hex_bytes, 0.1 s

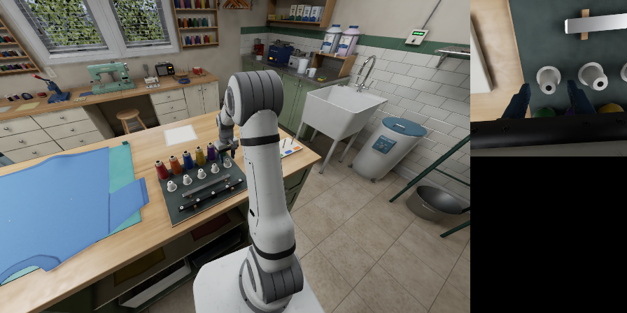R -41 572 598, 0 100 0, -86 0 -51, 55. Base. Camera 1531, 0 68 73, 100 0 0

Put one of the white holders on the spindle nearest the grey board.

7FE80285280080080080C800800800
